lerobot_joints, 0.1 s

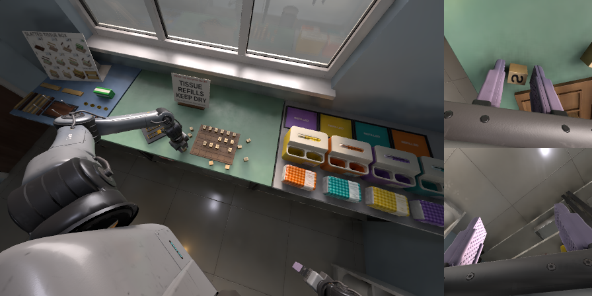R joints 8 71 -40 118 -71 -31 121, 280 -370 888, 0 0 -100, 0 100 0, 94. L joints -8 66 -21 97 -63 -27 7, 295 470 825, 0 0 -100, 100 6 0, 36. Torso joints 542. Base. Head 45 66. Camera 202 42 1652, 29 29 -91, 71 -71 0
{"right_j1.pos": 8.4, "right_j2.pos": 70.8, "right_j3.pos": -40.3, "right_j4.pos": 118.0, "right_j5.pos": -70.7, "right_j6.pos": -31.3, "right_j7.pos": 120.8, "right_grip.pos": 100, "left_j1.pos": -7.9, "left_j2.pos": 65.8, "left_j3.pos": -21.5, "left_j4.pos": 96.7, "left_j5.pos": -62.8, "left_j6.pos": -27.2, "left_j7.pos": 6.7, "left_grip.pos": 38, "t1.pos": 542.4, "forward.pos": 0.0, "left.pos": 0.0, "turn_left.pos": 0.0, "pan.pos": 45.0, "tilt.pos": 66.0}

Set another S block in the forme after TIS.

{"right_j1.pos": 8.3, "right_j2.pos": 70.8, "right_j3.pos": -40.3, "right_j4.pos": 118.0, "right_j5.pos": -70.7, "right_j6.pos": -31.3, "right_j7.pos": 120.8, "right_grip.pos": 100, "left_j1.pos": -7.9, "left_j2.pos": 65.5, "left_j3.pos": -21.7, "left_j4.pos": 96.3, "left_j5.pos": -62.3, "left_j6.pos": -27.4, "left_j7.pos": 6.3, "left_grip.pos": 38, "t1.pos": 542.4, "forward.pos": 0.0, "left.pos": 0.0, "turn_left.pos": 0.0, "pan.pos": 44.9, "tilt.pos": 66.0}
